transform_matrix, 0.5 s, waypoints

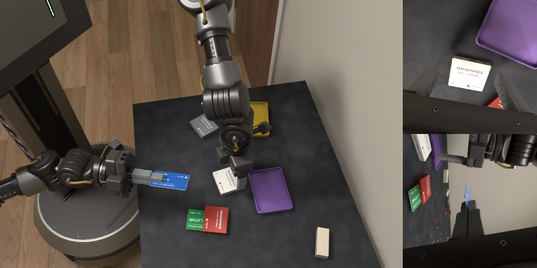R 516 -34 134, 89 45 1, -16 30 94, 0. L 623 131 46, 0 0 -100, 82 -57 0, 84. Camera 894 -315 955, -37 44 -82, 80 60 -4
right matrix: -0.422 -0.160 0.892 0.516 0.839 0.305 0.451 -0.034 -0.344 0.939 0.006 0.134; gripper: 0.000
left matrix: 0.574 0.819 -0.003 0.623 0.819 -0.574 0.000 0.131 -0.002 -0.002 -1.000 0.046; gripper: 0.084

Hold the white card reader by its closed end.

left matrix: 0.575 0.818 0.004 0.626 0.818 -0.575 0.002 0.129 0.004 0.002 -1.000 0.014
